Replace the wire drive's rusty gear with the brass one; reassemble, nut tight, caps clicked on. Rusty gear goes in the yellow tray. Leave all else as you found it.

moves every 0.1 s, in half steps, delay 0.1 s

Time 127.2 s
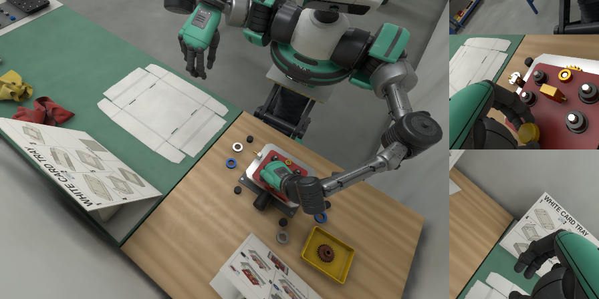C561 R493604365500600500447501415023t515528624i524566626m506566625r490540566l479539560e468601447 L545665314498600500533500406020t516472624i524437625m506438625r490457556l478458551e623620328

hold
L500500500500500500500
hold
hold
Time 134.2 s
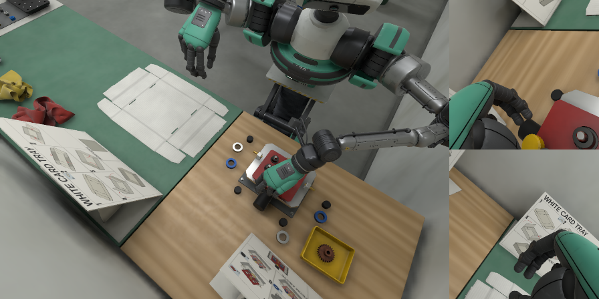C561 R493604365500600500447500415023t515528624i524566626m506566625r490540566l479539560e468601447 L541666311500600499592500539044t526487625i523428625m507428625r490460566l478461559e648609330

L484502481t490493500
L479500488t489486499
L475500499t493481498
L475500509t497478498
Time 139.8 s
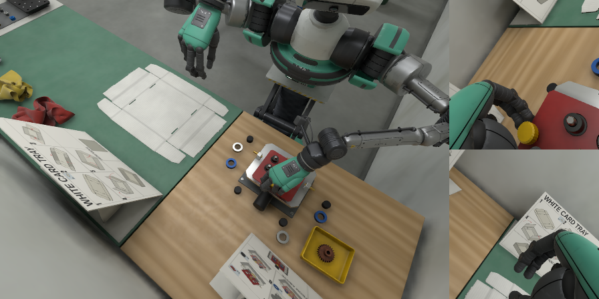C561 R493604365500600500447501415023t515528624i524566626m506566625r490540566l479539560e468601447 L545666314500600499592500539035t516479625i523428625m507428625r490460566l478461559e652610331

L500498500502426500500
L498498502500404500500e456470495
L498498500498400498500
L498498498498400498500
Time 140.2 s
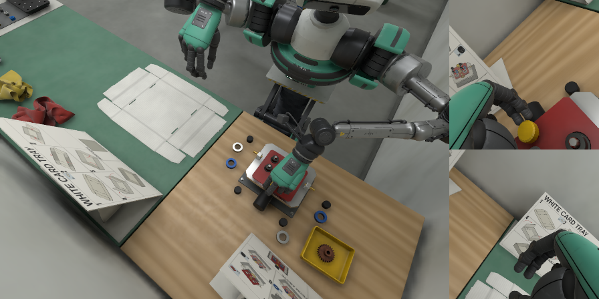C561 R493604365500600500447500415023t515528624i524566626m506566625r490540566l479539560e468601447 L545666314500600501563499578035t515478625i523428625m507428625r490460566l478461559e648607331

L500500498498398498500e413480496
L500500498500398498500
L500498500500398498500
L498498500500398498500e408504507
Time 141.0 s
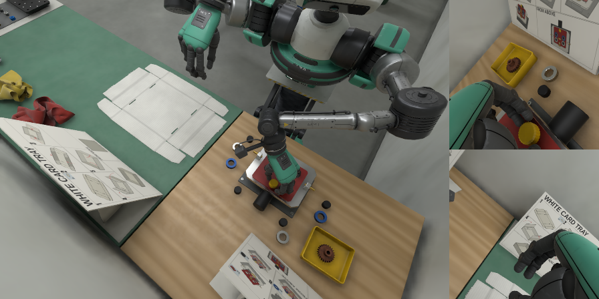C561 R493604365500600501447501415023t515528624i524566626m506566625r490540566l479539560e468601447 L545666313500600501434499575029t515475625i523431625m507431625r490460566l478461559e614603332

Lt499500500i500505500m500505500
L502498500500494500500t500501500i500505500m500505500
L502500500500500500500t500498500i500501500m500501500
Lt501486497i499504499m499504498r500499499
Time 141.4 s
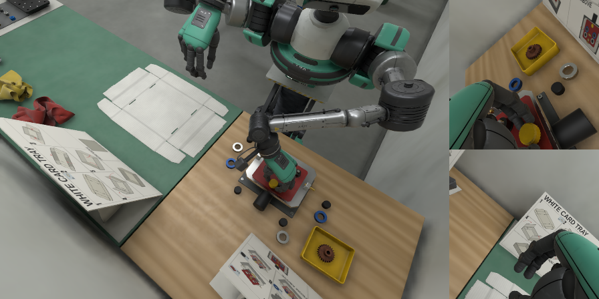C561 R493604365500600500447501415023t515528624i524566626m506566625r490540566l479539560e468601447 L545666313500600500420500560024t515475625i524436626m507436626r490460566l478461559e607600335

Lt503474492i499509497m499508496r500500497l501499498
Lt504466487i498514495m499513494l501499497
Lt504469487r500500497
Lt504469487i498516494m500514494r500500497l501500498
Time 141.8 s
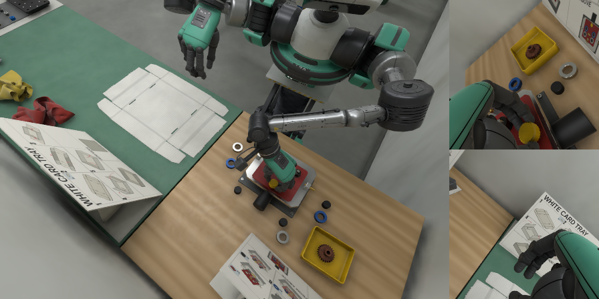C561 R493604365500600500447501415023t515528624i524566626m506566625r490540566l479539560e468601447 L545666314500600501420500560020t515471624i524436625m506437625r490460563l479460557e607600335

L502498498500520500500r500500497l500500498
L502498498500562500500r500500497l500500498
L500498498500598502500t503469488r500500497l500500498e571476487
L500498498500616502500
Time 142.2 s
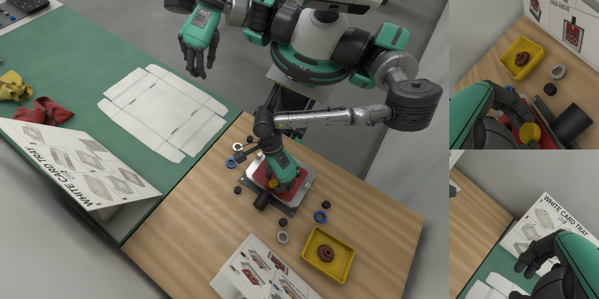C561 R493604365500600500447500415023t515528624i524566626m506566625r490540566l479539560e468601447 L545666314501600501438500579019t517471624i524436625m507438624r490460560l479460554e610599335

L498498498500620502500m499512495r500499498l500499498e598482489
L498500500500620500500
L496498501500604502500t495469487m500509495l500499498
L496498501498576502500t492470488i497517494m500509496r499499499
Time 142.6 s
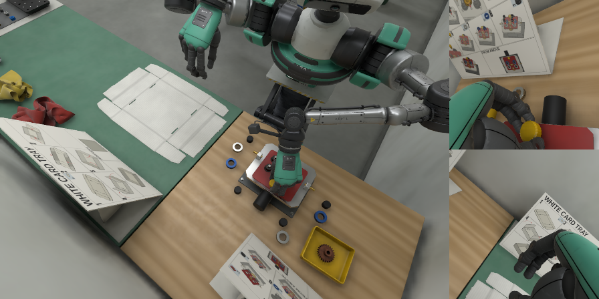C561 R493604365500600500447500415023t515528624i524566626m506566625r490540566l479539560e468601447 L546666313501600500514500599017t524470624i524435625m505441624r491459558l478459552e629596332

L495498503498552502500e543506501
L498500500500490500500t488471488m500508496r499499499l500499499
Lt486471488i498519493r500499499
hold
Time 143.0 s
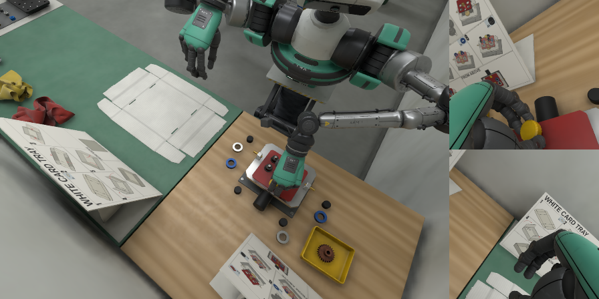C561 R493604365500600501447500415023t515528624i524566626m506566625r490540566l479539560e468601447 L546666313501600500530500595016t524469624i524435625m505441624r490458557l478459551e638597332

Lt487471488i498518494r500499499
hold
L498500500t490479492i498513496m501506497
Lt497494498i499504499m500502499
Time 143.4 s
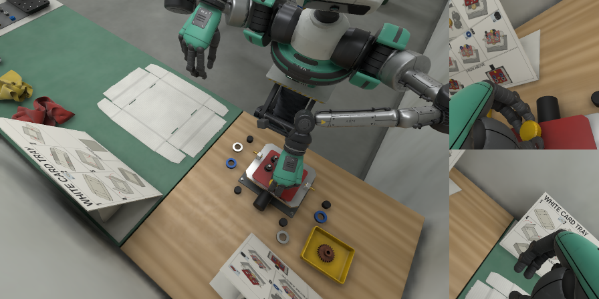C561 R493604365500600500447500415023t515528624i524566626m506566625r490540566l479539560e468601447 L546666313501600500528500596017t523470624i525435625m505440624r490457556l478458551e636597332

L498498500t500501500i500499500m500499500
Lt500501500i500499500m500499500
Lt499501500i500498500m500498500
Lt499501500i500498500m500497500
Lt497506500i500494500m500492500r500501502l500501501
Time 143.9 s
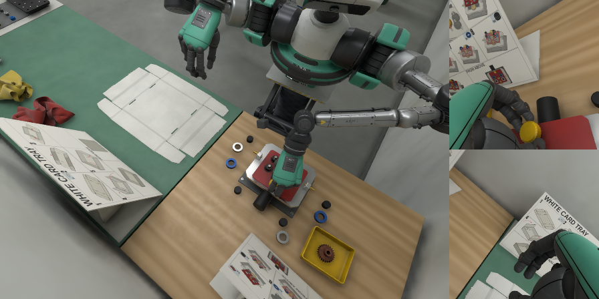C561 R493604365500600500447501415023t515528624i524566626m506566625r490540566l479539560e468601447 L545666313501600500528500596022t524472624i524433626m505438624r490457556l478458551e636597332

Lt494508500m501489501r500503503l500501503
L500488500t494505500i499497500m501492501r500502506l501502506
L500468500t495502500m501497501r500501504l500501504
L503452493500506500500t497504500i500497500m501496500r500500503
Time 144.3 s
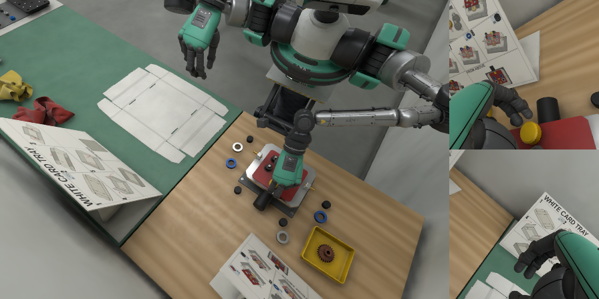C561 R493604365500600500447501415023t515528624i524566626m506566625r490540566l479539560e468601447 L545665313501600500528500596036t518479624i524428626m506428625r490460560l478460555e636597332

L503452485500516500500t498505500i500494500m501495500r500500502l500500502
L505466476500528500500i500495500r500500502
L506484472500536500500r500500502
L508496470500540500500m500499500r500500502l501500502
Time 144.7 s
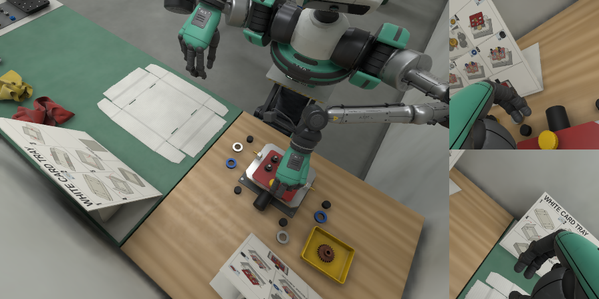C561 R493604365500600500447500415023t515528624i524566626m506566625r490540566l479539560e468601447 L546657310501600500541500591046t515483624i524423626m507423625r490460563l478460557e640595333

L507500468500540500500r500500502
L507498466500542502500r500500502e531514502
L507498468500542502500l500501501
L507498468500542502500
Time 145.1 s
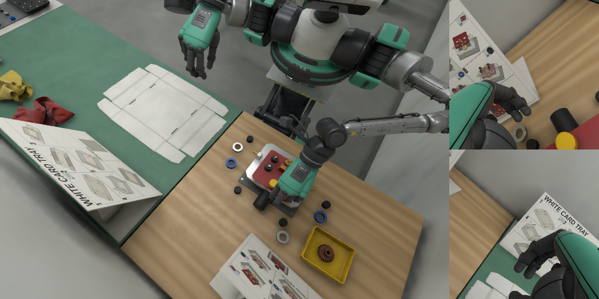C561 R493604365500600500447501415023t515528624i524566626m506566625r490540566l479539560e468601447 L547656303501600500565499576046t515484624i524422626m507422625r490460566l479460559e647599333

L507500468500540500500
L507500466500540500500
L507500466500542500500
L507502468500542502500
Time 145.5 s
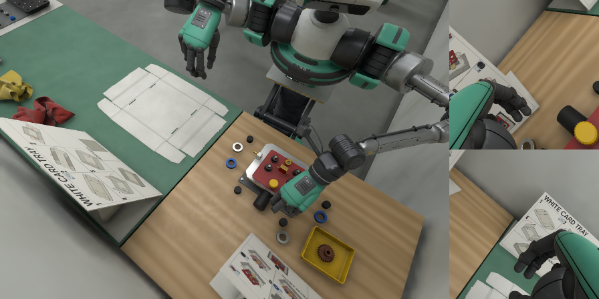C561 R493604365500600500447500415023t515528624i524566626m506566625r490540566l479539560e468601447 L549656297501600500584499554047t515484624i524422626m507422625r490460566l478461560e650603332

L506502470500542502500
L506504470500540500500
L506508472498542500500
L507510474498542500500e480516492
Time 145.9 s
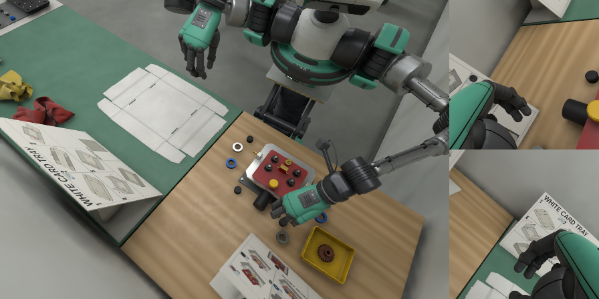C561 R493604365500600500447500415023t515528624i524566626m506566625r490540566l479539560e468601447 L550657291501600500596499528047t515484624i524422626m507422625r490460566l478461560e650608331

L505512474500542500500
L506524470500540500500
L508552461500542500500
L509572457500542500500
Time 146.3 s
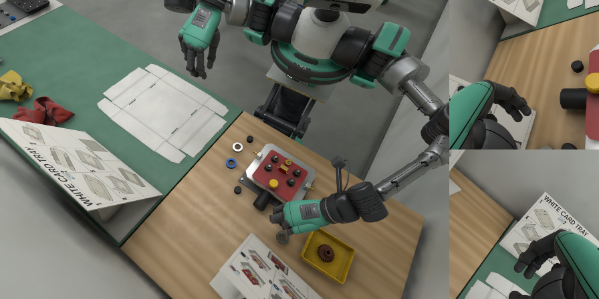C561 R493604365500600500447500415023t515528624i524566626m506566625r490540566l479539560e468601447 L551661285501600500600499500047t515484624i524422626m507422625r490460566l478461560e645612329

L508586460500540500500
L506582472500532500500
L505566485498520500500
L503540493498510500500
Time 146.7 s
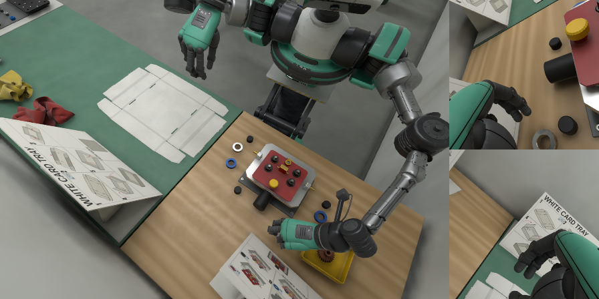C561 R493604365500600501447501415023t515528624i524566626m506566625r490540566l479539560e468601447 L552677278500600501597500474047t515484624i524422626m507422625r490460566l478461560e633622327

L502518500
hold
hold
hold
hold
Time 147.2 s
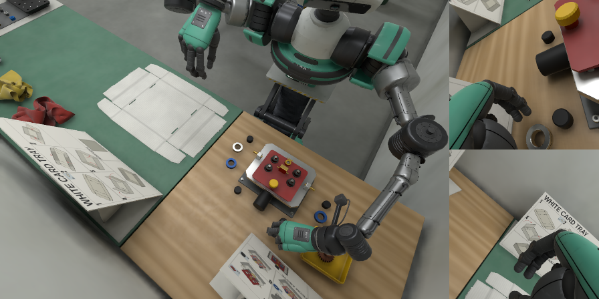C561 R493604365500600500447500415023t515528624i524566626m506566625r490540566l479539560e468601447 L552681277500600500596500472047t515484624i524422626m507422625r490460566l478461560e631625328

hold
L502498498
hold
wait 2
L498516500
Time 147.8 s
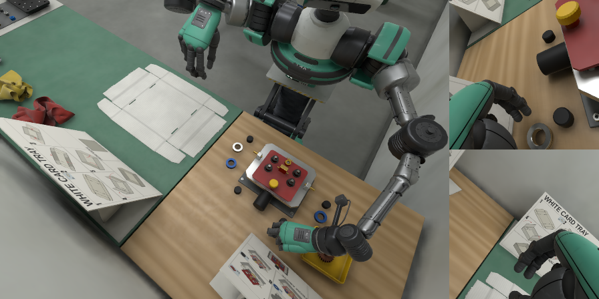C561 R493604365500600500447501415023t515528624i524566626m506566625r490540566l479539560e468601447 L552681277500600500596500472047t515484624i524422626m507422625r490460566l478461560e631625328

L498532498t500497500i500503500m500503500e490508500
L500538498t500495500i500505500m500505500
L500530498t500495500i500506500m500505500
L500518500t500495500i500506500m500505500
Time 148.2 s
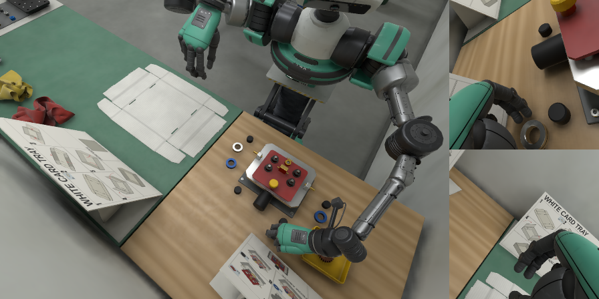C561 R493604365500600500447501415023t515528624i524566626m506566625r490540566l479539560e468601447 L552687277500600500596500472040t515481624i524426626m506426625r490460566l478461560e630627328

L500506502t500501500i500506500m500505500
Li500501500m500505500
Lm500506500
Lm500503500
